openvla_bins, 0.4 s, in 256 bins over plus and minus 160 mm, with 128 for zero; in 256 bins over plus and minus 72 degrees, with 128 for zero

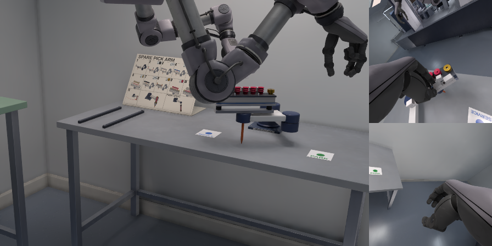R 388 -130 1046, -3 96 29, 97 -4 24, 33, tips 15 22 124, 23 71 125, 5 71 125, -11 40 66, -27 38 59. L 177 -205 1703, -3 96 28, -32 -28 91, 6, tips 15 -35 124, 21 -55 125, 5 -56 125, -12 -43 56, -28 -40 51. Base. Camera 564, 3 -96 -28

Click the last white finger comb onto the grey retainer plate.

128 128 128 128 128 128 91 128 128 128 128 128 128 128 128 128 128 128 128 128 128 128 128 128 128 128 128 128 0 128 128 128 128 128 128 128 128 128 128 128 128 128 128 128 111 117 115
